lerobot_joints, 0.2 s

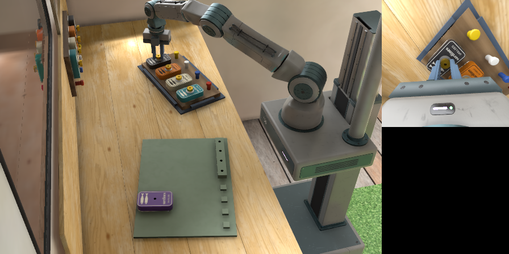R joints 38 61 -30 53 28 71 -130, 502 -529 68, 0 0 -100, -92 40 0, 22. Torso joints 489. Base. Camera 767 1180 1174, -17 -73 -66, -97 24 -1
{"j1.pos": 38.3, "j2.pos": 61.1, "j3.pos": -30.2, "j4.pos": 53.2, "j5.pos": 28.3, "j6.pos": 71.4, "j7.pos": -129.9, "grip.pos": 20, "t1.pos": 488.5, "forward.pos": 0.0, "left.pos": 0.0, "turn_left.pos": 0.0}

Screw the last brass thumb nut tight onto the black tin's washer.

{"j1.pos": 35.9, "j2.pos": 62.2, "j3.pos": -36.2, "j4.pos": 53.7, "j5.pos": 33.9, "j6.pos": 72.5, "j7.pos": -101.4, "grip.pos": 17, "t1.pos": 487.9, "forward.pos": 0.0, "left.pos": 0.0, "turn_left.pos": 0.0}
